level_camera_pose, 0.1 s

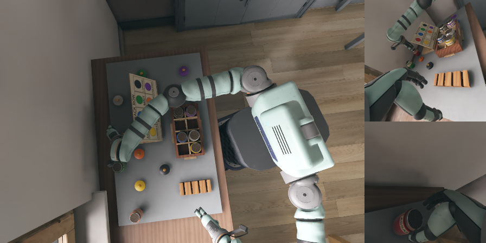R -298 1000 73, 0 100 0, -64 0 77, 60, tips 13 3 105, 18 75 105, 3 75 105. L 98 940 -252, 0 100 0, 79 0 -61, 59, tips 12 -3 104, 18 -75 105, 3 -75 105. Base. Camera 1105, 0 99 14, 100 0 0
R425750268500600500436500577060t500500500i500500500m500500500 L525735187500600500579500439059t500500500i500500500m500500500 B500500500

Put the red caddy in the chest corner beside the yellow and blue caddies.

R425751268500600500436500576060i500499500m500499500 L524735187500600500579500439060t500501500
